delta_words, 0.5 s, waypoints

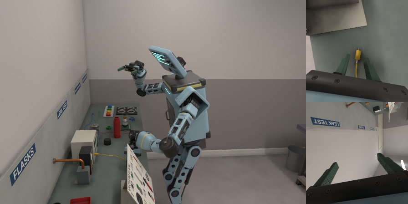R -203 380 1818, -44 7 -89, 89 11 -44, 110. L -130 939 1389, -12 90 -41, -95 1 32, 40. Base. Camera 1776, 1 32 95, 100 -2 0

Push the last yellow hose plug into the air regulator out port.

R right 0 tipaway 0 L left 1 down 24 away 1 tipleft 1 B500500500
